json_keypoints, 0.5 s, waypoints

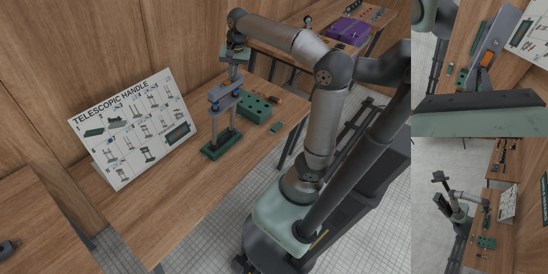R 460 -32 1066, 0 0 -100, 86 50 0, 7. Base. Camera -46 653 1633, 46 -49 -74, -72 -69 0
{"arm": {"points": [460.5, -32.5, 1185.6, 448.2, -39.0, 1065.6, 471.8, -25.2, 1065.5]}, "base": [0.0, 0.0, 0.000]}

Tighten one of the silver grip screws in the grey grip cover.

{"arm": {"points": [460.0, -32.6, 1185.5, 449.7, -34.3, 1065.6, 469.5, -30.0, 1065.5]}}
